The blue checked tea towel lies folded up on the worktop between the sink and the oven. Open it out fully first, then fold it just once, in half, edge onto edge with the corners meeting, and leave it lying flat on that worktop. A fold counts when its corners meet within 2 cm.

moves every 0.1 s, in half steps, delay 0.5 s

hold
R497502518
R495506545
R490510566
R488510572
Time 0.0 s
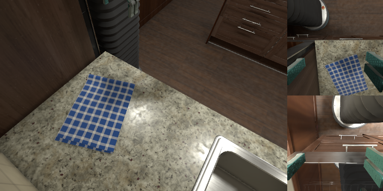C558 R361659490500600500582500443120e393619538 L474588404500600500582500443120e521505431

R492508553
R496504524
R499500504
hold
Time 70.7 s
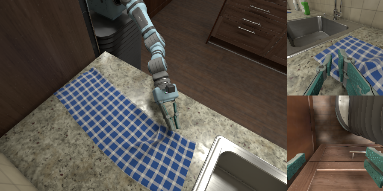C558 R359730505500600500582500443120e386685557 L527640307526539412404500472014e513637415

L498544496
L500542497
L500530500
L500518500
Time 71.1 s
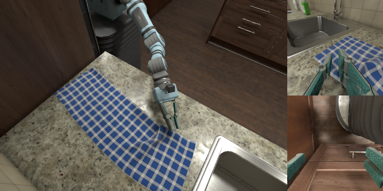C558 R359730505500600500582500443120e387685557 L527640307526539412404500472014e513637415

L500508500
L499506502
L500506500502502501500
hold
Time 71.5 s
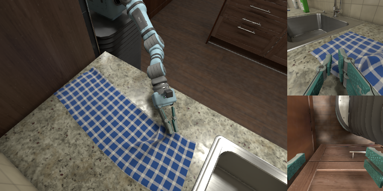C558 R359730505500600500582500443120e387685557 L527649307526539412404500471014e513640416

L500506500502500501500
hold
hold
L512506494503496500500
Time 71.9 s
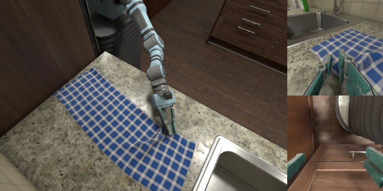C558 R359730505500600500582500443120e387685557 L527650307526538411404500472014e513641416

L524508487503494500500
L529508483503492500500
L528508485503492500500
L528508485501492498500
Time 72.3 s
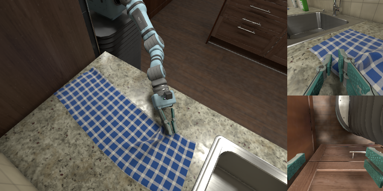C558 R359730505500600500582500443120e387685557 L527650307526538411404499472014e513641416

L529508486501492498500
L529508486503490500500
L526508487503492500500
hold
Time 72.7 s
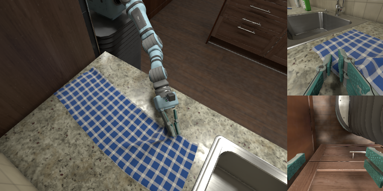C558 R359730505500600500582500443120e387685557 L531650304529539413405499468014e509637413

L505510496
hold
hold
hold
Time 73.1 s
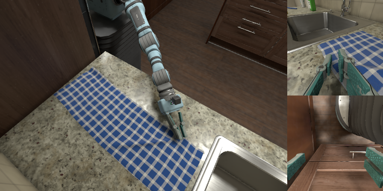C558 R359730505500600500582500443120e387685557 L536650302534539414407499463014e504630409

R501498498 L503508500
R501488498e499490502 L503498500e498490499
R501474498e500474500 L504484498e497472498
R500464500e500462500 L501468498e498460499
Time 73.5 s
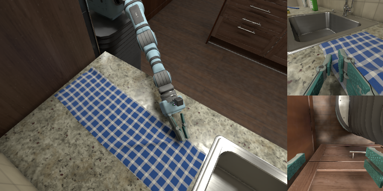C558 R359730505500600500582500443120e387685557 L537650301535539415407500462014e503629408

R499466502e500462500 L499462502e498462499
R499476502e500472500 L498472503e500474500
L499490502
hold
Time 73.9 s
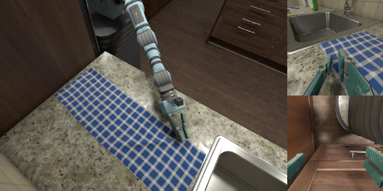C558 R359727505500600500582500443120e386682557 L538648301535540415408500462014e503626408

hold
R500498500
hold
L493496503500502500540
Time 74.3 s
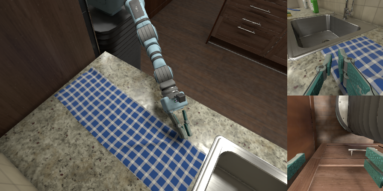C558 R359722505500600500582500443120e386677557 L538643301535540415408500462014e503621408

L470496508499506504540
L442498513501512508540
L419498519508518513540
L407494521514522515540
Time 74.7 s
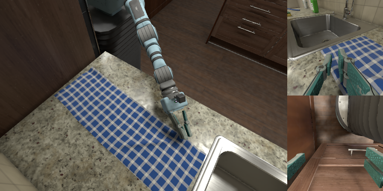C558 R359722505500600500582500443120e386677557 L538643301535540415408500462014e503621408

L402492522517524517528
L400494521518524520500
L403494520516526523500
L400494521512526521500
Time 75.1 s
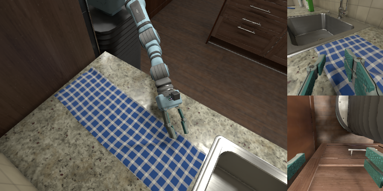C558 R359722505500600500582500443120e386677557 L524642304524545414405495470070e507629412

L402494522510524517500
L402496522510522514500
L400496521510520510500
L400496521509518504500
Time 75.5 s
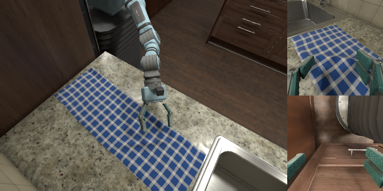C558 R359722505500600500582500443120e386677557 L506641308506555417402486484090e506630412

L400494521506516499500
L399494522502514497500
L399494522500510493500
L403500520501510491500
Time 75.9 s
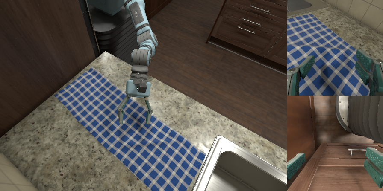C558 R359722505500600500582500443120e386677557 L485640312488560421403477498090e501632411

L411514519504508488500
L432530514508504486500
L465546508509500487500
L489552502509498491500
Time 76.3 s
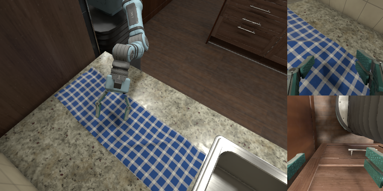C558 R359722505500600500582500443120e387677557 L465639317483562424402480506090e489635410

L500540500
L502524501
L502514501
L500508500
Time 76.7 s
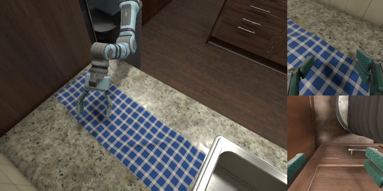C558 R359722505500600500582500443120e387677557 L450645320487567427401490508090e476637410

hold
L500502500
hold
L500502500501500498500
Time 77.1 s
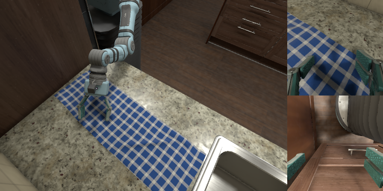C558 R359722505500600500582500443120e386677557 L450652320488569428401491507090e476640411

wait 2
L500504500
L498508496
L494508481497496500500
L488506465494492501500
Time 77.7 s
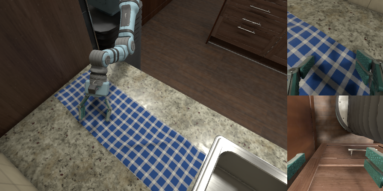C558 R359722505500600500582500443120e386677557 L450652320488569428401491507090e476639411

L485506455493488500500
L483506454490488500500
L484506457490488500500
L486500461490488500500
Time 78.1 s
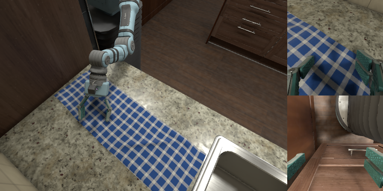C558 R359722505500600500582500443120e386677557 L450652319489568428401490506090e475639411

L490462476494482505500
L495420497498478513490
L496406527499478519470
L497414554500478522500
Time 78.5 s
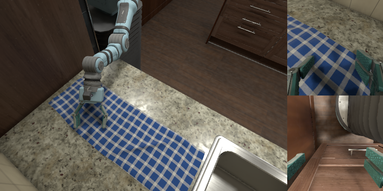C558 R359722505500600500582500443120e386677557 L447652310495564423401490498090e467631409

L496428573501480523500
L495438574501482523500
L497464547502488514500
L500490514502494504500
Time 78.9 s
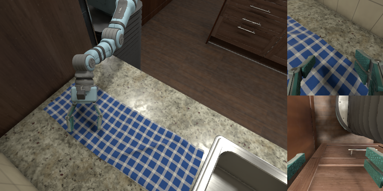C558 R359722505500600500582500443120e386677557 L445639309501562422403482485071e463625407

hold
hold
hold
hold
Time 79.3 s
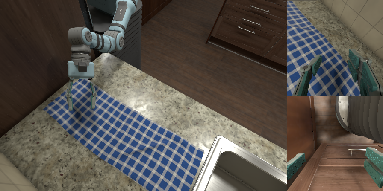C558 R359722505500600500582500443120e386677557 L444626322501562421409468474060e463630409

L499498502499474533477
L500500500499448565500
L500500500499438578500
L500500500500438580500
L500500500497436581500
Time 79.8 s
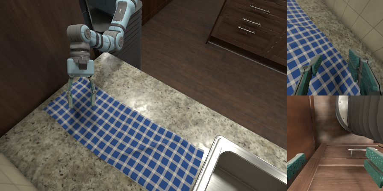C558 R359722505500600500582500443120e386677557 L444626322502562422409468473060e462630409

L500500500498436579500
L500500500498436579500
L500498500498438579500
L500500500498438579500
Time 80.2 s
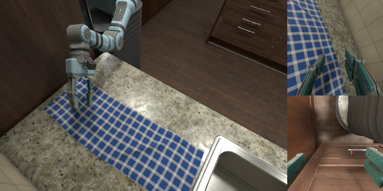C558 R359722505500600500582500443120e386677557 L444626323501562422447434446037e462629409

L502500501497436581500
L502500501498436579500
L500498500498438579500
L500498500498436579500
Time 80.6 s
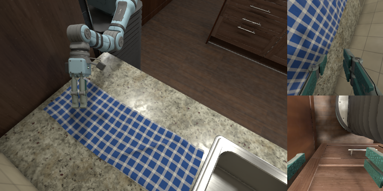C558 R359722505500600500582500443120e386677557 L444626322502562422519423439037e462630409

L500500500499438578500
L499500502499436582500
L499500502498438579500
L500500500498438579500
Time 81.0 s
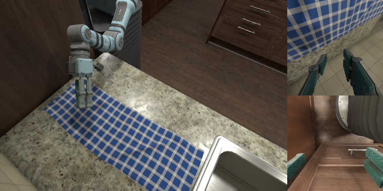C558 R359722505500600500582500443120e386677557 L444626322502562421582454466037e462630409

L500500500498438579500
L500500500498436579500
L500500500498436579500
L500498500497436581500
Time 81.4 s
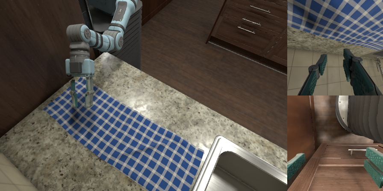C558 R359722505500600500582500443120e386677557 L444626323502562422599510511037e462630409

L500500500497436581500
L502500501498438579500
L500500500498438579500
L500500500498438579500
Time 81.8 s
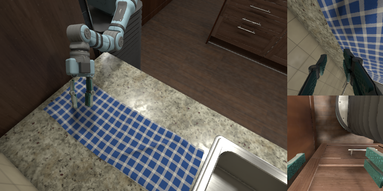C558 R359722505500600500582500443120e386677557 L444626323502562422563560549037e462629409

L497500500499442575500
L486502502509464557500
L472504505514492539500
L467506506517504531500
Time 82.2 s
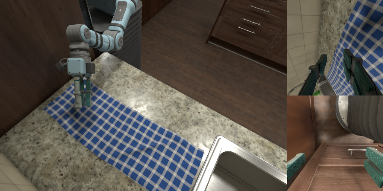C558 R359722505500600500582500443120e386677557 L444626323502562422492578562037e462630409

L467508506517506529500
L467508506515508530500
L464508506514508532500
L463508504514508532500
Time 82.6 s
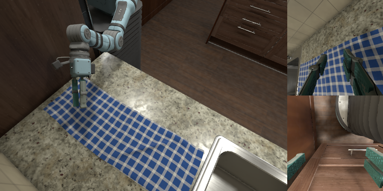C558 R359722505500600500582500443120e386677557 L442627323497565424438559553037e462627408

L462508505514508532500
L462508505514508532500
L458510507514506532500
L455512508514506532500
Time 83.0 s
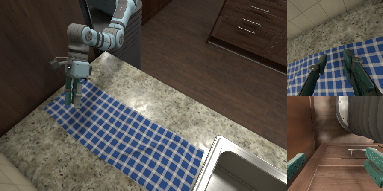C558 R359722505500600500582500443120e386677557 L435629324479571433430537561037e464624407

L450514509514504532500
L440516509516502533500
L432520511515502530500
L432532511513500524500
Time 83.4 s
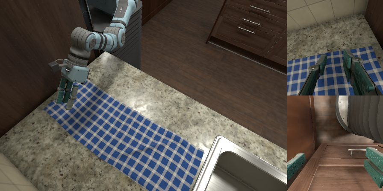C558 R359722505500600500582500443120e386677557 L426631325460571442427513567037e465622406

L442544510506496516500
L464554506499496509500
L486556502495498504500
L499538502
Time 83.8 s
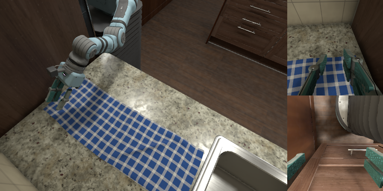C558 R359722505500600500582500443120e386677557 L413635327441565452428485568037e464622407

L502514501497500500500
hold
L499500502
hold
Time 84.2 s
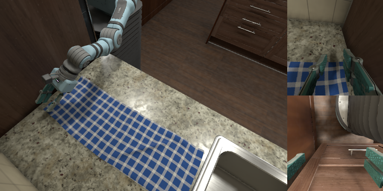C558 R359722505500600500582500443120e386677557 L405644328438561452428478566037e461629409

L500508500
L501514498
L503516500502500501500
L502514501
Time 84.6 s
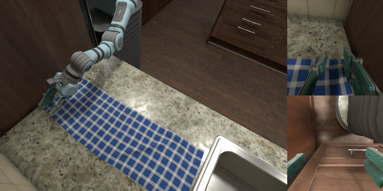C558 R359722505500600500582500443120e386677557 L405647328437560451428479566037e461631410

L500512500
L500508500
L500506500
L500508500500500500500
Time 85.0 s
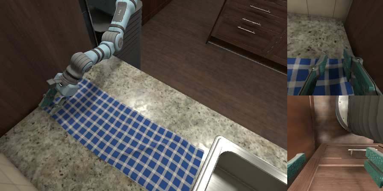C558 R359722505500600500582500443120e386677557 L405649328437560451428479566037e462632410

hold
hold
L500508500503500500494
L498508499506500502500
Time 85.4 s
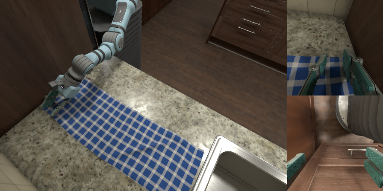C558 R359722505500600500582500443120e386677557 L405650328437560451428479566037e462633410

L498510499509500504490
L500510500508500506500
L501510498508500506490
L500510497510500507500
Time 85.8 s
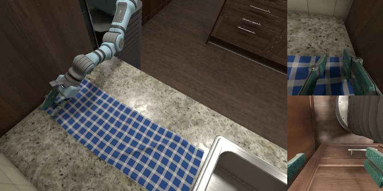C558 R359722505500600500582500443120e386677557 L405651328437559450428479566037e462633410

L500510497513500509490
L501510498514500512500
L502512497514500512494
L502512497515500513494
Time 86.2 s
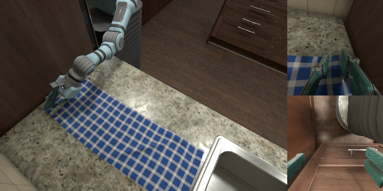C558 R359722505500600500582500443120e386677557 L405651328434559453429473565025e463632410

L502512497514500512500
L502512497508500506500
L498512499
hold
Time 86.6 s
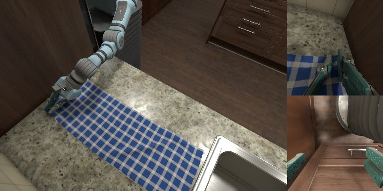C558 R359722505500600500582500443120e386677557 L404651328429557458432461562009e464628408

hold
L509494497499502509500
L521484498496502517500
L530476499493502520500
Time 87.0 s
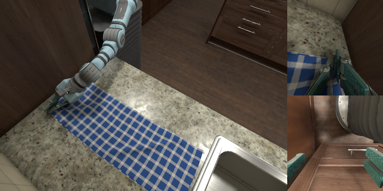C558 R359722505500600500582500443120e386677557 L405651328425554462436452559003e464626407

L537472504493502520500
L538470505495502518500
L534472504496504517500
L520482502
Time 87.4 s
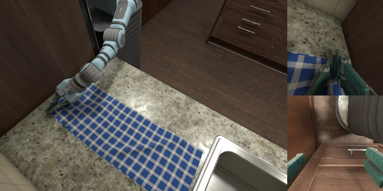C558 R359722505500600500582500443120e386677557 L406650328422550462438450560002e467628408

hold
hold
L499500502
hold
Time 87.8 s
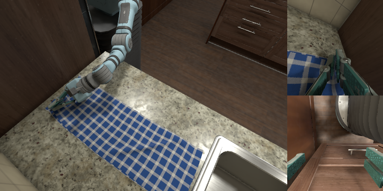C558 R359722505500600500582500443120e386677557 L413644328416538461446444563002e476634408

hold
L529478508499506487500
L556458515499514473500
L565454516500516466500
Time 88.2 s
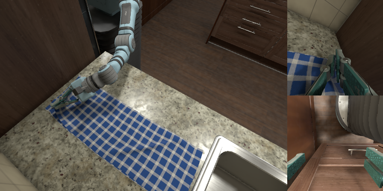C558 R359722505500600500582500443120e386677557 L415643329415535462448443564002e476634408

L561460518500516466500
L557466523497514466500
L559468527495514465500
L563470532492516465500
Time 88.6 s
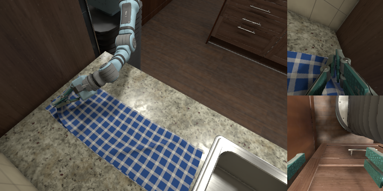C558 R359722505500600500582500443120e386677557 L422637330418546467445450567002e479630407

L570470539488518468500
L576472548484520474500
L582478557482522480500
L581484569481526485500
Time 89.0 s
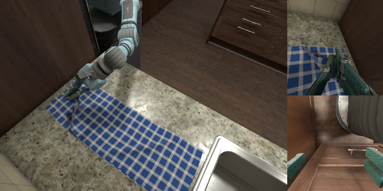C558 R359722505500600500582500443120e386677557 L433631335427562472442464573002e482621405

L573490578484528489500
L564498586488530489500
L555504589496532488500
L543510589507536490500
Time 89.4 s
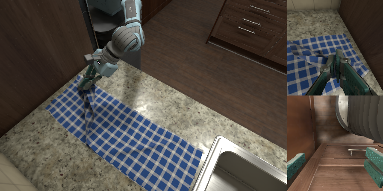C558 R359722505500600500582500443120e386677557 L451625346436572472449487585002e493622406

L532514581515536493500
L523518572521534498500
L515520566523534502500
L510522563523532506500
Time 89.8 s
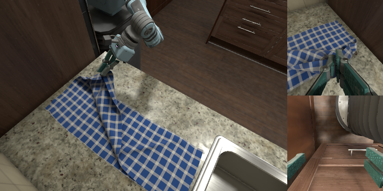C558 R359722505500600500582500443120e386677557 L463624362437575477464498593002e515624414

L506524565524532507500
L502528567524532507500
L497534567521532505500
L491538565513530499500
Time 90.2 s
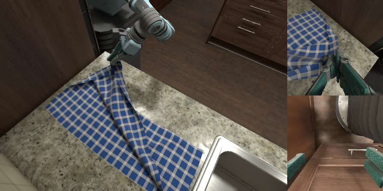C558 R359722505500600500582500443120e386677557 L467628377436577501486488598002e524621419

L485540563505528493500
L480542560492524487500
L477540554482522480500
L476538549479520478500
